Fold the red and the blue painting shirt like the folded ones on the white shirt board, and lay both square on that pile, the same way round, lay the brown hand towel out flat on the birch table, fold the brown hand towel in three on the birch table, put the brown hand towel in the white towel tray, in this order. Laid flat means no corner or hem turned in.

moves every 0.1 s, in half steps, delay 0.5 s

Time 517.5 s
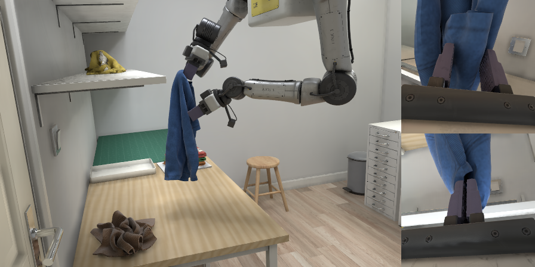C512 R487515551452587487527500404003e499503633 L490549545416550522475500403038e603524500

L500500500500500500491
L500500500500500500493
hold
L500500500500500500495
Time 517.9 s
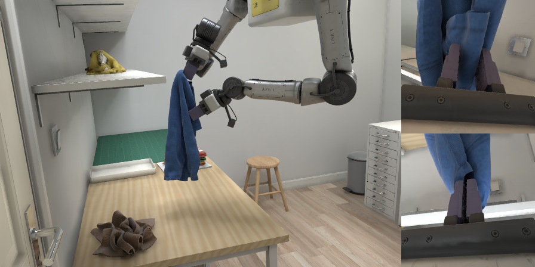C512 R487515551452587487527500404003e499503633 L490549545416550522475500403021e603524500

hold
hold
hold
hold
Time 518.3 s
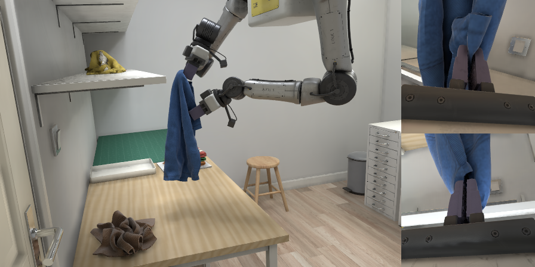C512 R487515551452587487527500404003e499503633 L490549545416550522475500403006e603524500

hold
hold
hold
hold
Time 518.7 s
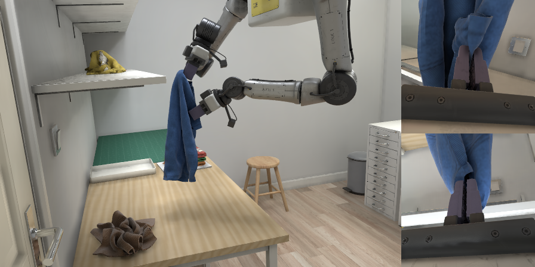C512 R487515551452587487527500404003e499503633 L490549545416550522475500403004e603524500

R498500502500498500500 L500496498498504498500
R497502506500494500500 L501490494498508498500
R495504508500490500500 L501484490498512496500
R497506510500488500500 L505478488497516494500
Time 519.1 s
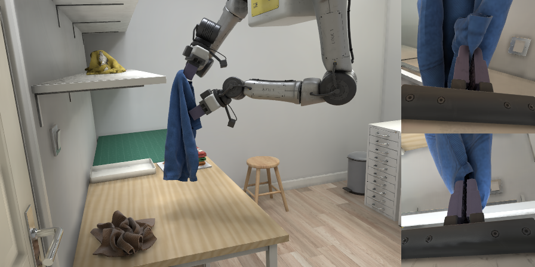C512 R487515551452587487527500404003e499503633 L490549545416550522475500403004e603524500

R495508514500486500500 L505474486497520494500
R495508514500482500500 L503474486497520494500
R495508514500482500500 L503472486495522493500
R494508516500482500500e498472538 L505472486495522491500
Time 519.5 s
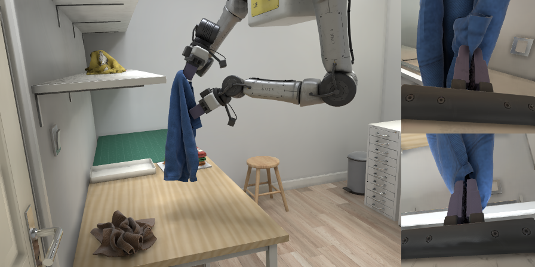C512 R487515552452587485530500405003e499502635 L491547544418551525471500404004e602525497

R495508514500482500500 L508472485497522492500
R494508516500482500500 L506472484497522492500
R497510514500482498500 L506472484495522493500
R494508516500484500500 L506472484495522493500
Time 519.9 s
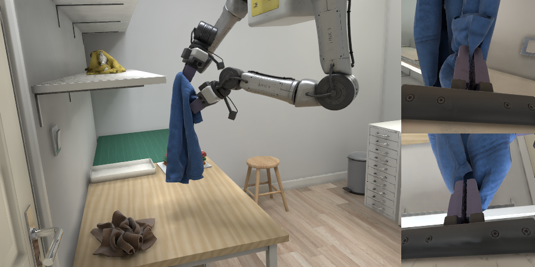C512 R486517554454587480541500409003e499499641 L492542541425556534458499409004e596526483

R495508514500484500500 L506476484497520492500
R495508512500486500500 L503478486497518494500
R497506510500488500500 L503482492498514496500
R499504506500492500500 L503488494498510496500
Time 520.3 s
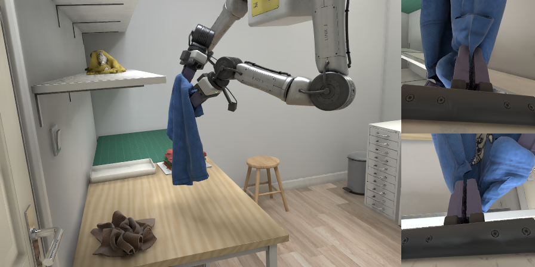C512 R485519558458587474553500415003e499493649 L493535537435562544443499418004e588526470

R500502502500496500500 L502494496
hold
hold
hold
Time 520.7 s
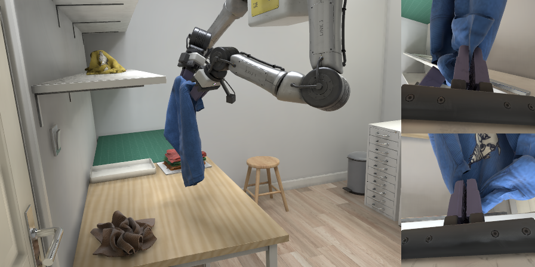C512 R483521561461587469562500422003e500489656 L494530534444566551432499427004e579523460

R500500500500500500537
hold
hold
hold
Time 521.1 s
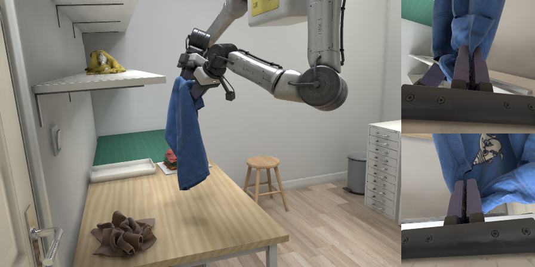C512 R483521561462587468565500424003e501487657 L494529533447567552430500429004e577522457

hold
hold
hold
hold
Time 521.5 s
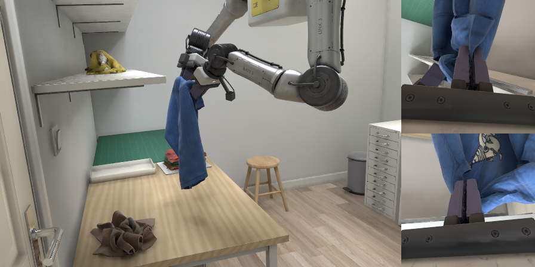C512 R483521561462587468564500424006e501487657 L494529534447567552430500429004e577522457

hold
hold
hold
hold
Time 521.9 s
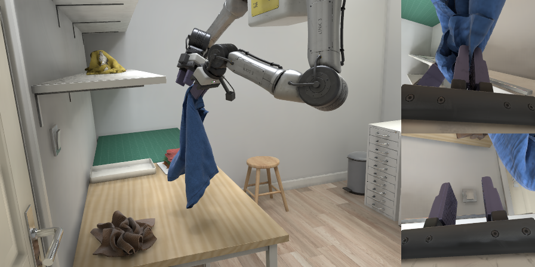C512 R483521561462587468565500424040e501487657 L494529534447567552430500429004e577522457

R501498512498494502505 L500492498500506500500
R503496526496490502515 L503484494498512500500
R506496541496484504500 L503476492498516498500
R509496549495480506527 L503470490498520498500
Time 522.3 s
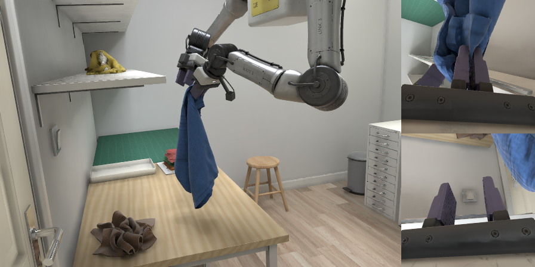C512 R483521561462587468565500424040e501487657 L494529534447567552430500429004e577522457

R509496555493476505500 L503466488496524498500
R509498555491472505515 L505466488496526498500
R505500551491472505500 L505468490498524498500
R502504546490474503504 L505470492498518498500
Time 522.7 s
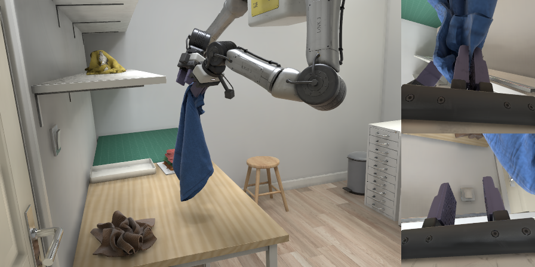C512 R484521565463586464569500427044e502484662 L495527533450568554426500433004e575521455

R500512542488474503500 L503472492498514500500
R500520542488474503503 L503474494500510500500
R502528538488474503500 L503474492500510500500
R500534536486474503504 L503474494500510500500
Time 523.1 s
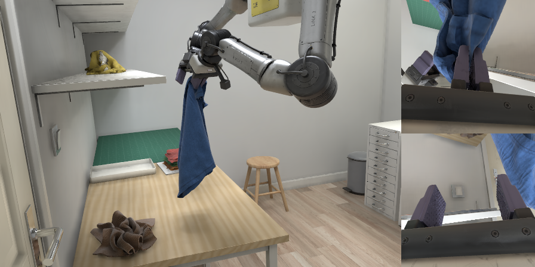C512 R486520577467582453581500442072e510469676 L496519530462570561415500447004e567517448

R499534528488478503500 L500478496500508500500
R500532522492482503500 L502484496500508500500
R502532520492484503503 L502488496500506500500
R500530518494486501500 L500490498500506500500
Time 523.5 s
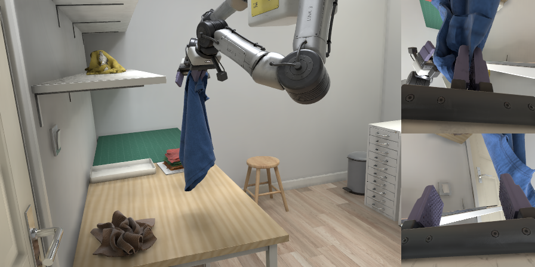C512 R486524586476577441591497459079e516455685 L496513529468570563411500455004e561513443

R499528514496488502500 L500490498
R499526510496490502500 L500492496500504500500
R501526510496490502500 L502492498500504500500
R501524510496490502500 L500492500500504500500
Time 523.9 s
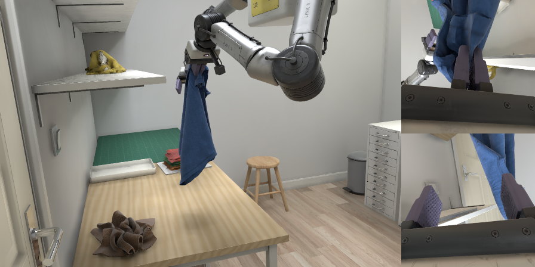C512 R486531592484571431597496474086e518451686 L497509528472571565408500461004e558511441

R501528512494490501504 L500492498500504500500
R500546516492484501500 L500490498500506500500
R500562518490480503506 L502486498500508500500
R500570516487478505500e506560482 L500486498500508500500
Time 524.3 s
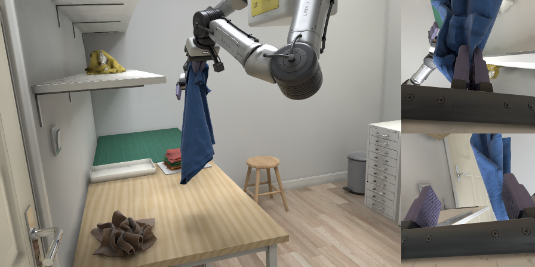C512 R486537595489568427598497482086e516451685 L497507527474571566407500464004e556510440

R500572516490478503500 L502490498502508500500
R499560512492482503500 L500492498502508500500
R501546506494488503500 L500494500500506500500
R502526504498494502500
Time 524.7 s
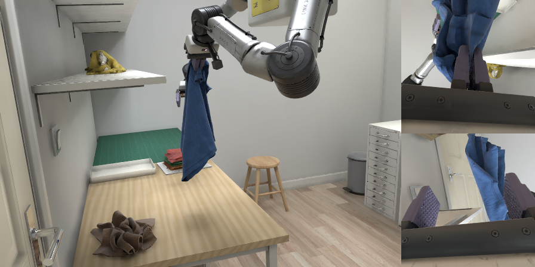C512 R486546599496564423600497493092e518457684 L497505527477571567405500468004e554509439

R500510502500498500500
hold
hold
hold
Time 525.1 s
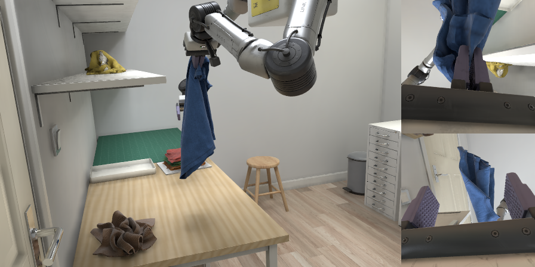C512 R486560601506558419600500508092e519470680 L497503526481570568404500473004e552507438

hold
hold
hold
hold
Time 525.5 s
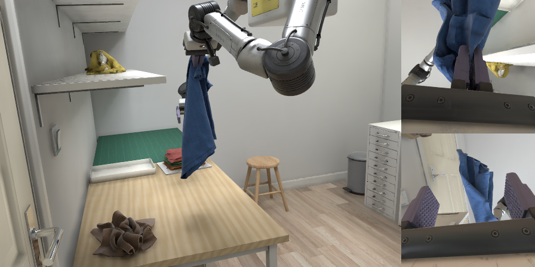C512 R486562602508557418600500509092e519474678 L497503527481571568404500474004e551507438

hold
hold
hold
hold
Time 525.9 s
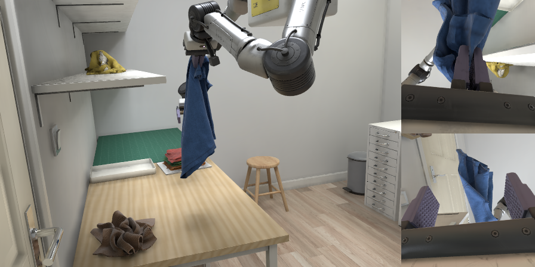C512 R486562602508557418600500509092e519474678 L497503527481571568404500473004e552507438

hold
hold
hold
hold
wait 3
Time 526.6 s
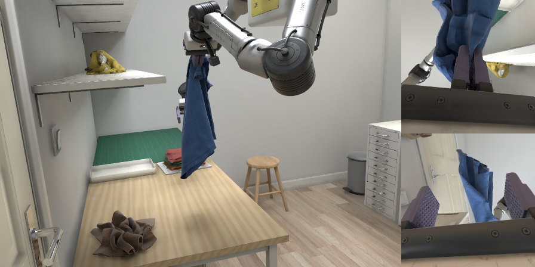C512 R486562602508557418600500509092e519474679 L497503527481571568404500473004e552507438

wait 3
R501500490496500504500
R500502480491502507495
R501504470487506511500e527532493
R502504462483508512489e539546488
R504506454478508516500e548556483
R501504450476508518494e553564475
R503504450474508518500e559568468
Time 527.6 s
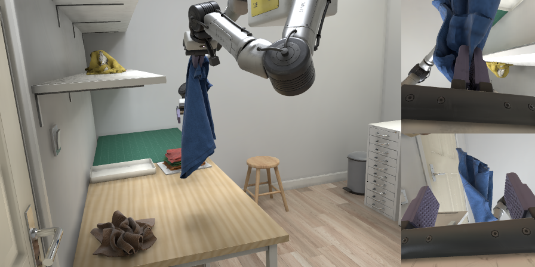C512 R486562600506555417600502509092e519474678 L497503527481570568404500473004e552507438

R503504450474508518494e562568460
R503504450476510518500e563568454
R503504450476510518494e564566446
R505504450476510520500e560564438
